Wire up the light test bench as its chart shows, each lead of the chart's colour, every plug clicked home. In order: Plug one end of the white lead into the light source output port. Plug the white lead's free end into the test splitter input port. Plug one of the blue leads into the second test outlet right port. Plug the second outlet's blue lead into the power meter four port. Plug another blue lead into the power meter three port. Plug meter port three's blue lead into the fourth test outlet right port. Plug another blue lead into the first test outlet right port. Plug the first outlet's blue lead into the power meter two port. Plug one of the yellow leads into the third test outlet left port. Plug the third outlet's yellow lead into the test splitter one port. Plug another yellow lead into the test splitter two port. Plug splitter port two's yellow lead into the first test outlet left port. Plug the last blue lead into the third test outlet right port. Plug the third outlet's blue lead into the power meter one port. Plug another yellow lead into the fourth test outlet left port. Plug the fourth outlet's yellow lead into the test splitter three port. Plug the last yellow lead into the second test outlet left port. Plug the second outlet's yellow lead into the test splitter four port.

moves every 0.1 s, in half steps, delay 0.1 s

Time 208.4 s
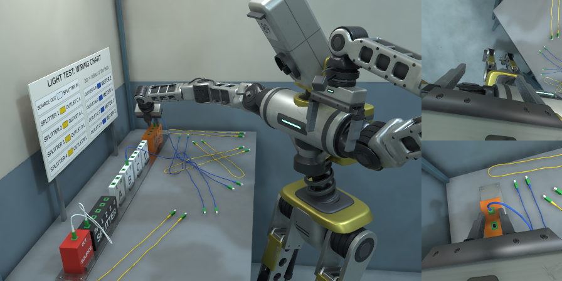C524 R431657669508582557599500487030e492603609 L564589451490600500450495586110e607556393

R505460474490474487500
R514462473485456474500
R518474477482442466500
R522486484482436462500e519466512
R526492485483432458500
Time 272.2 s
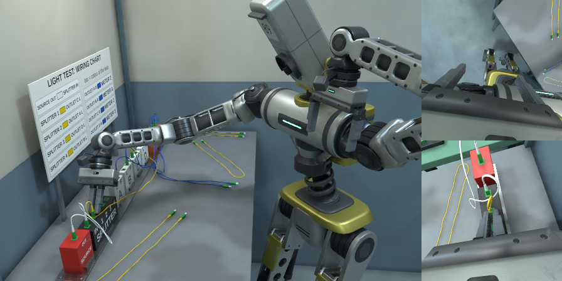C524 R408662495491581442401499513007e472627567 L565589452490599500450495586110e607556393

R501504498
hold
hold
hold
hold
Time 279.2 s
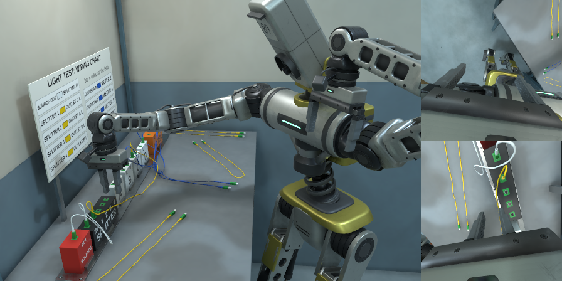C524 R422651507506600497404507526030e466614562 L564589451490600500450495586110e607556393

R553508523551514483500e489464465
R552512520545512482500e490460467
R552512520544512480500e492452464
R556514522544514480500e492450457
R560520524546514480500e496458453
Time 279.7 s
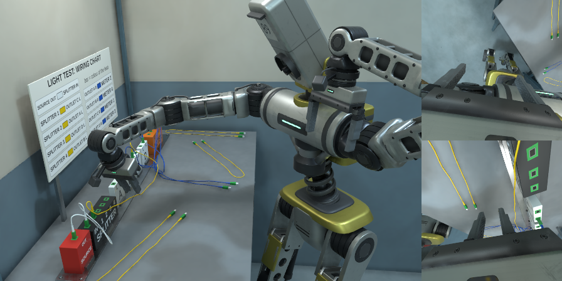C524 R437654513525589538409508541030e463603553 L564589451490600500450495586110e607556393

R563524525546514479500e501468448
R569530526545512476500e503478442
R571538527544510480500e507492444
R571548527536504487500e505514463
R566554524525498493500e504524486
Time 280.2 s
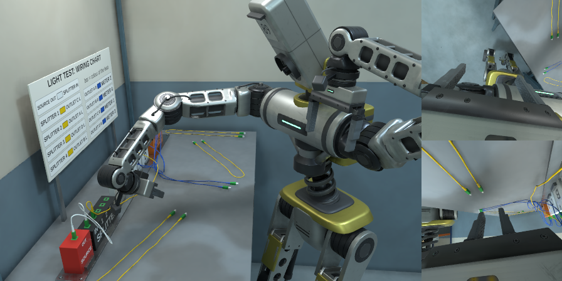C524 R453661519544563564415506553030e464596539 L564589451490600500450495586110e607556393

R546550515508492501500
R523538508499490506500
R507524503496494505500
R504514502
hold
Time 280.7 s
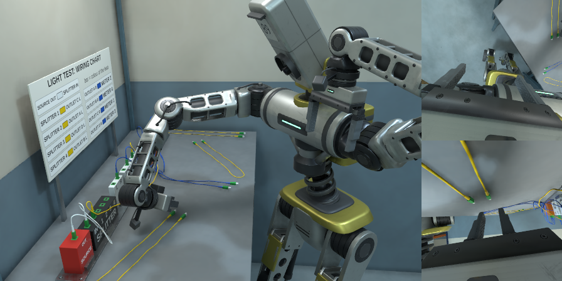C524 R463672523540557572413500549030e464600538 L564589451490600500450495586110e607556393

hold
hold
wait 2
R498518499499500502492
R498534499
R500538500
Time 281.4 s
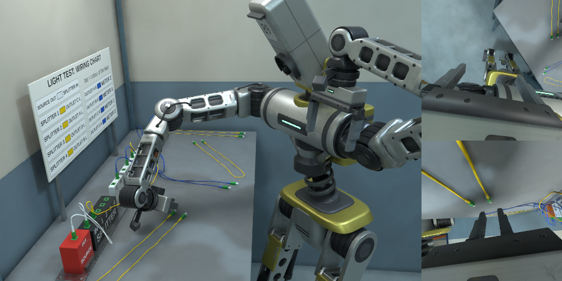C524 R463675523540558571413500549022e464601538 L564589451490600500450495586110e607556393

R499530502
R499520502
R498510499502500501478
hold
hold
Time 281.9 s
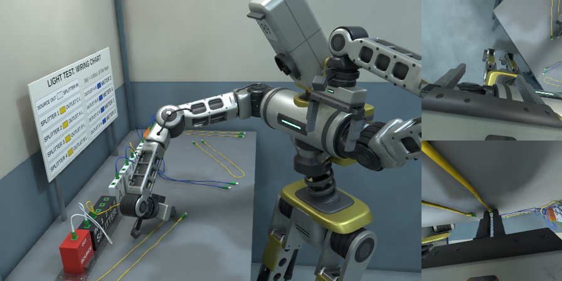C524 R463680523540557572413500549008e465606536 L564589451490600500450495586110e607556393

hold
R500498500
R500486500
R496470498496500500500
R483452493481498503500e490446528
R465444485464496508500e488432554
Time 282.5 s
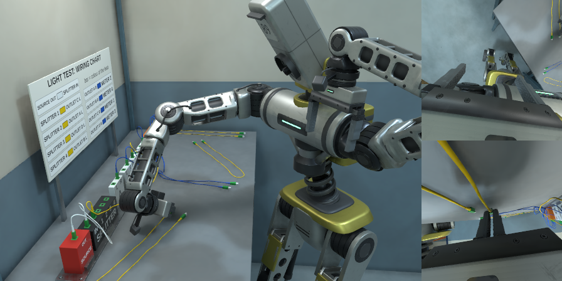C524 R463678522539558571413500548007e465604537 L564589451490600500450495586110e607556393

R448448480450494511500e492434569
R434456476442492512500e498448575
R426460475441492516500
R422460475443492517500
R417462475443494517500
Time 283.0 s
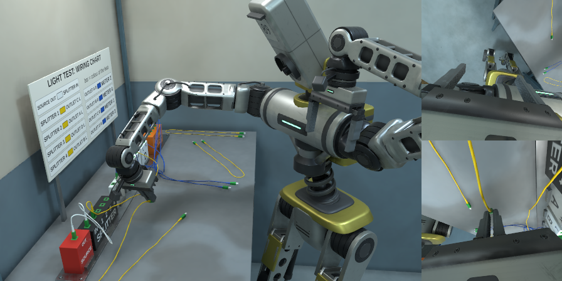C524 R446663516527590535409512539007e463589554 L564589451490600500450495586110e607556393

R414464476444494519500
R414466476444492519500
R417468475443490521500e510502548
R422476473443490521500
R428480471442490523500
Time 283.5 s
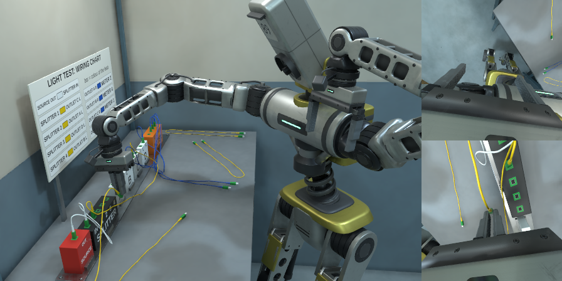C524 R424654510509599485404512525007e466588570 L564589451490600500450495586110e607556393

R440494472447490523500
R452502475451490522500
R465514480463492519500
R478522486477496514500
R489520491488498508500
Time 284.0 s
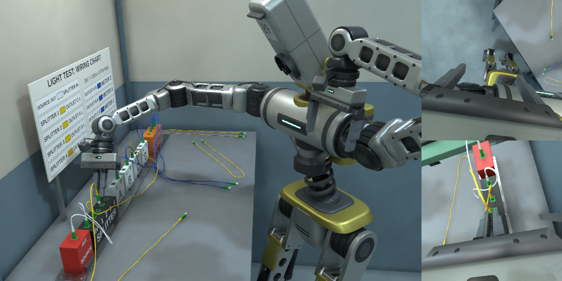C524 R410654503494584446401502513007e468596578 L564589452490600500450495586110e607556393

R495514496
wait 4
R500500500
hold
hold
hold
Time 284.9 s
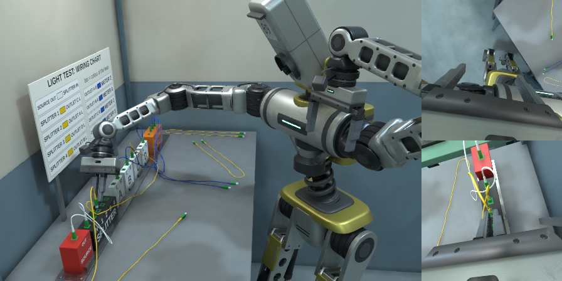C524 R409657503492582443401500513007e468598578 L564589451490600500450495586110e607556393

R502508501
R502514501
R501514503
R499510502
R500512500
R501514498
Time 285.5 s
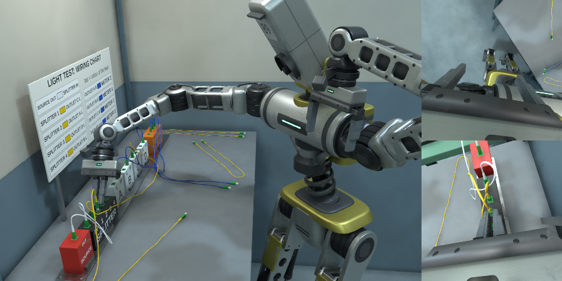C524 R409659503493582444401500513007e468599578 L564589451490600500450495586110e607556393

R500520500
R500526500
R500530500
R500532500
hold
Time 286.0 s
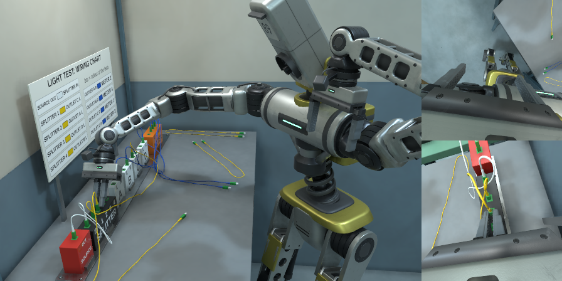C524 R409662503492581442401499513008e468601578 L565589452490599500450495586110e607556393

hold
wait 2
R501516498
R501506498e496492494
R501504498e499494497
Re499498497
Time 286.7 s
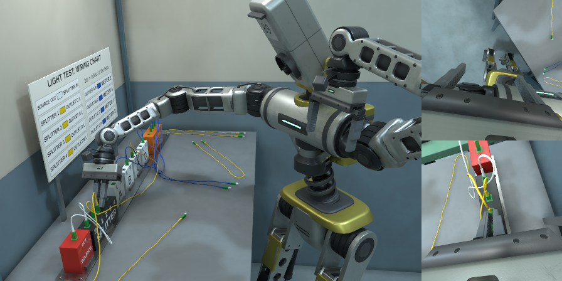C524 R409662503492582443401500513007e468601578 L564589452490600500450495586110e607556393

hold
hold
hold
R500504500500500500523
hold
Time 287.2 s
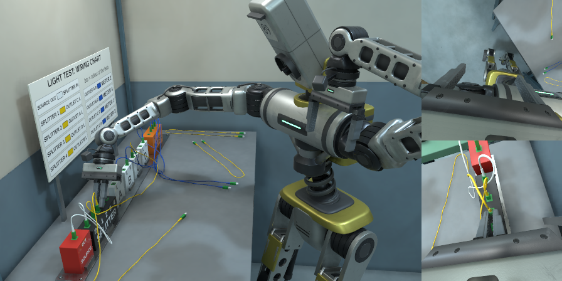C524 R409662503492582443401500513007e468600578 L564589452490600500450495586110e607556393

hold
hold
R500494504
R502482512
R509468524506502496500
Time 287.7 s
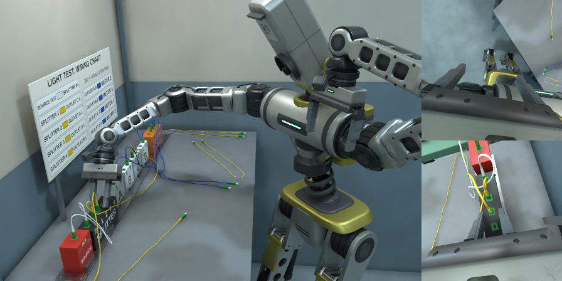C524 R409662504492582443401500513030e468600578 L564589451490600500450495586110e607556393

R524454534516504487500
R545458537528508480500
R562476533540512474500e499460497
R577496529549514471500e496460485
R586508524553512473500e491468474
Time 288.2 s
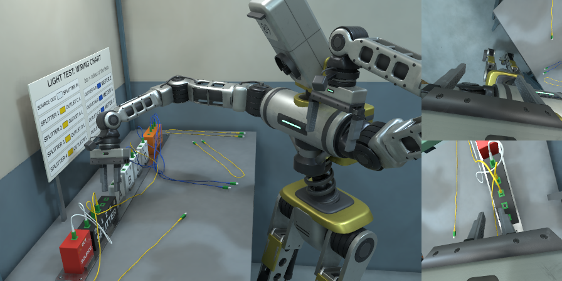C524 R420653512503593464403511522030e470593582 L564589451490600500450495586110e607556393

R592518520554510476500e488478467
R596522515553510477500e487482460
R596526509554508482500
R595528506555508483500
R595532506555508483500
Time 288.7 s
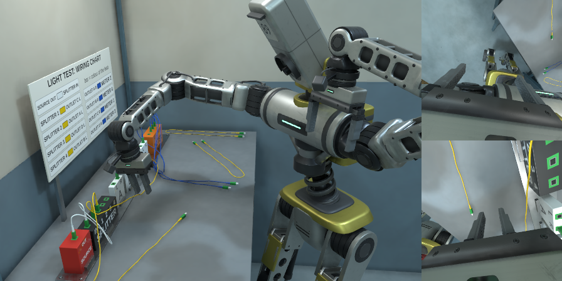C524 R445658516521597511409515538030e467587573 L564589451490600500450495586110e607556393

R593534506555508484500
R585534504554508486500
R575534504553508488500e492524412
R561534505545506491500e497526420
R544532504531504494500
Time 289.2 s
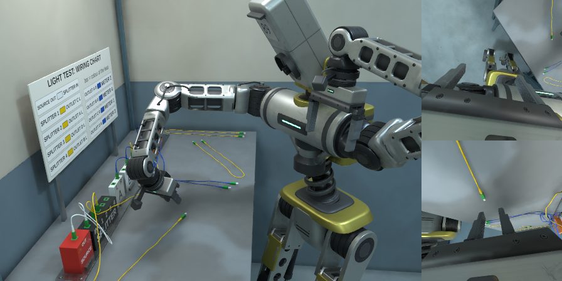C524 R467667517535577554413504550030e463591552 L564589451490600500450495586110e607556393

R527528503519502495500
R511518500
R503510499
hold
R500502500500500500500
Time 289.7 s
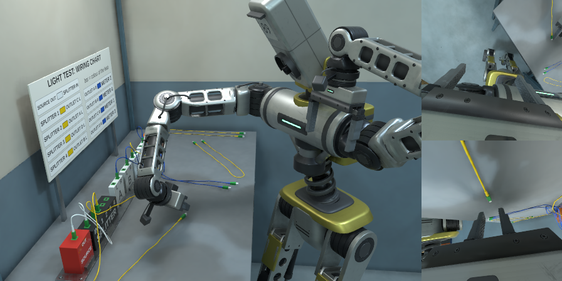C524 R472672518537568563414500551030e463596543 L564589451490600500450495586110e607556393

hold
hold
hold
R498506499503498497500
R499514497506496496492
R499524497506496496500
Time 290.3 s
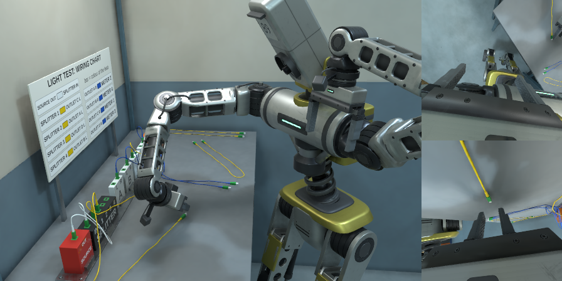C524 R472673518538567564414500551030e463597542 L564589452490600500450495586110e607556393

R500528500505496498500
R500528500
R500524500
R500516500
R500508500500500500478
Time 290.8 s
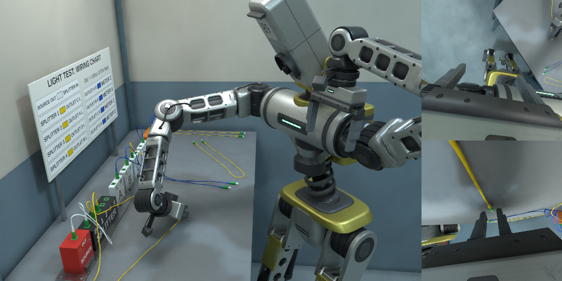C524 R472679517537564567413500549022e464602538 L564589451490600500450495586110e607556393

hold
hold
hold
R500498500
R500484500
R498470499498504499500
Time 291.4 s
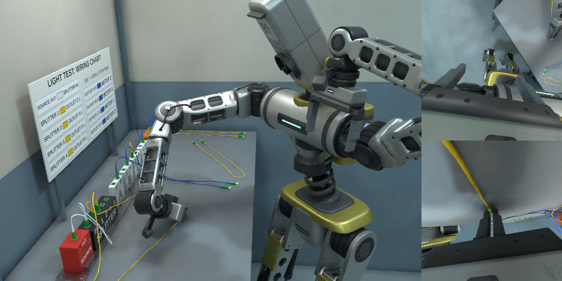C524 R472680517537564567413500548007e464603538 L564589451490600500450495586110e607556393

R496464494494524499500
R495466487489546500500e494480545
R490474483485562500500e493484551
R488480482485568500500
R486482483484570502500
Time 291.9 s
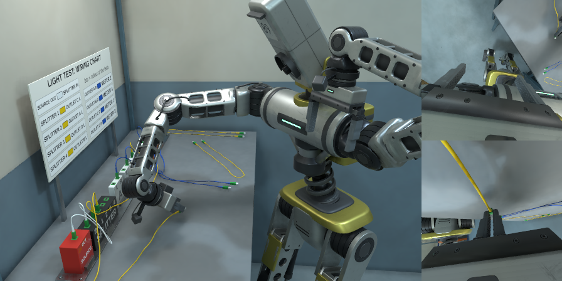C524 R471673515554569548430504572007e463598546 L564589451490600500450495586110e607556393

R484484487485570504500
R480484487486572507500
R476482485488572508500e513486582
R469480486488572508500e519484582
R464478489489572510500e526484581
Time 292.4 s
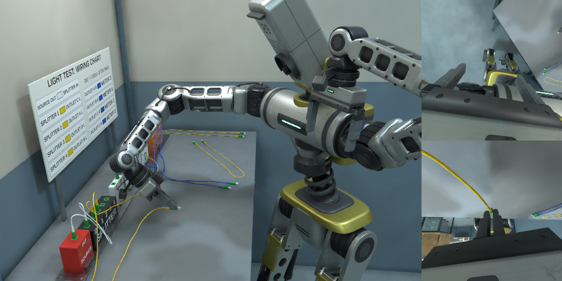C524 R466668511566575497489514598007e465596568 L564589451490600500450495586110e607556393

R456474492493572512500
R447472497497572512500
R437468503501570513500
R432466512503568514500
R423464521509566515500
